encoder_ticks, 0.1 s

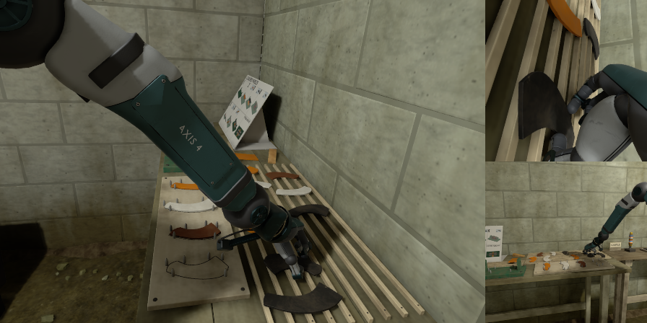R joints 68 49 93 -9 -46, 308 -634 9, -28 -46 -84, 84 -54 1, 18, tips 17 23 107, 17 69 108, 7 44 66. Torso joints 566. Base. Camera -124 -395 425, 90 -20 -38, -20 -98 5
2816,2603,3102,1941,1524,18,17,23,107,17,69,108,7,44,66,566,0,0,2048

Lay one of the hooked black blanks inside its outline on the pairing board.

2815,2610,3104,1927,1510,26,16,19,107,16,75,108,7,44,71,566,0,0,2048
